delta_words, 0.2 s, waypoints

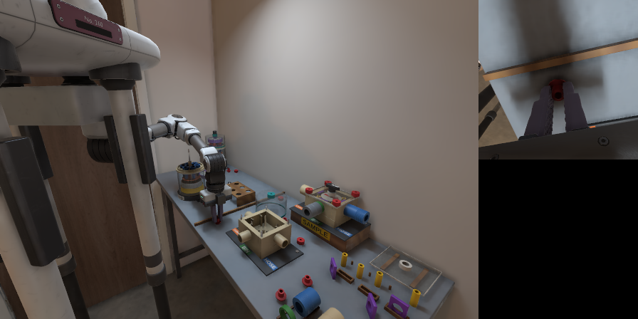R -94 465 721, 0 100 0, 84 0 55, 14. Base. Camera 491, -1 31 95, 100 2 0

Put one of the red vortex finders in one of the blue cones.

R up 11 away 1 close 4
